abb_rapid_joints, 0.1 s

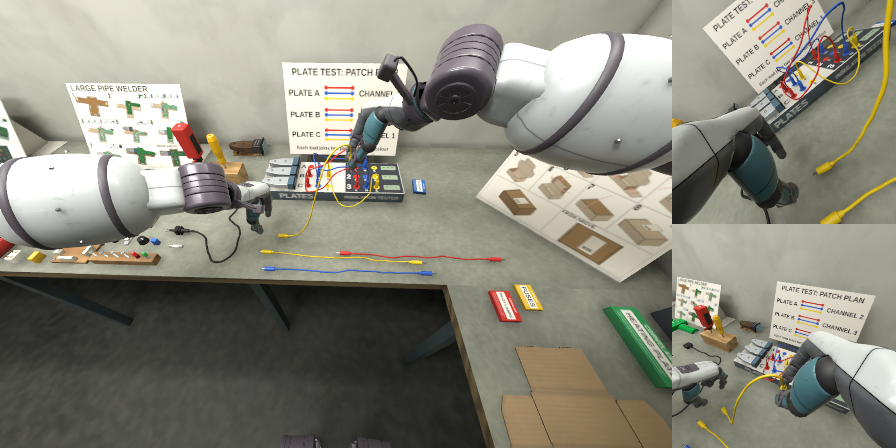R joints 115 51 -80 123 68 -61 79, 660 -18 1051, -12 45 -89, 99 14 -6, 0, tips 21 46 153, 25 71 155, 9 55 79. L joints 112 65 -101 126 40 -60 69, 649 237 841, 1 2 -100, -99 13 -1, 29, tips 21 -21 153, 22 -85 155, 9 -55 92. Torso joints 407. Base. Camera 222 3 1352, 63 3 -78, 4 -100 0
T_ROB_R: MoveAbsJ [115.4,50.8,-80.1,123.5,68.3,-61.3,78.9], vmax, fine, tool0;
T_ROB_R: g_MoveTo 0.0;
T_ROB_R: Set_thumb [21.4,45.9,153.0];
T_ROB_R: Set_index [25.2,71.5,154.9];
T_ROB_R: Set_middle [8.9,55.0,78.7];
T_ROB_L: MoveAbsJ [111.8,65.4,-101.5,126.1,39.9,-60.1,68.7], vmax, fine, tool0;
T_ROB_L: g_MoveTo 28.7;
T_ROB_L: Set_thumb [21.5,-20.7,153.2];
T_ROB_L: Set_index [22.5,-85.2,154.7];
T_ROB_L: Set_middle [8.9,-54.6,92.5];
Set_torso [407.0];
Set_base [0.0,0.0,0.0];

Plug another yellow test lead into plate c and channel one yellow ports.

T_ROB_R: MoveAbsJ [116.5,48.7,-79.4,122.6,68.9,-62.8,79.9], vmax, fine, tool0;
T_ROB_R: Set_thumb [23.3,60.9,147.8];
T_ROB_R: Set_index [27.2,55.5,149.0];
T_ROB_R: Set_middle [8.9,55.1,78.6];
T_ROB_L: MoveAbsJ [112.3,65.8,-101.5,125.5,41.7,-58.8,66.0], vmax, fine, tool0;
T_ROB_L: g_MoveTo 18.1;
T_ROB_L: Set_thumb [21.5,-30.7,153.2];
T_ROB_L: Set_index [23.3,-82.2,154.6];
T_ROB_L: Set_middle [8.9,-54.8,92.1];
